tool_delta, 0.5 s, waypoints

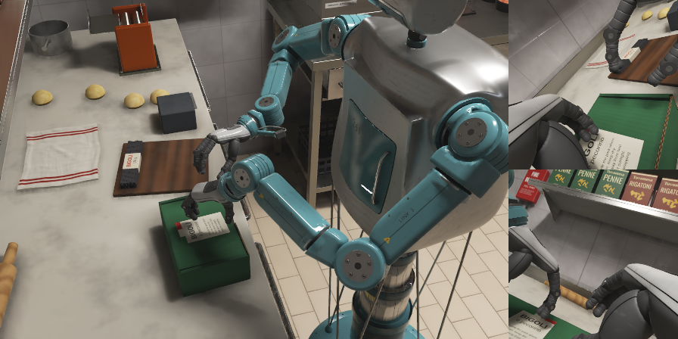R -128 829 1044, -37 72 -59, -78 -59 -23, 37, tips 15 21 125, 21 73 126, 4 72 126. L -127 873 934, -5 99 14, 96 8 -27, 64, tips 17 -4 124, 21 -83 126, 4 -83 125. Base. Camera 987, -2 62 78, 100 3 0

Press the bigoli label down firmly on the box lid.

R500499500499500500508t500496500i500503500m500503500 L456552440485500500497t498496500i500499500m500499500 B500500500
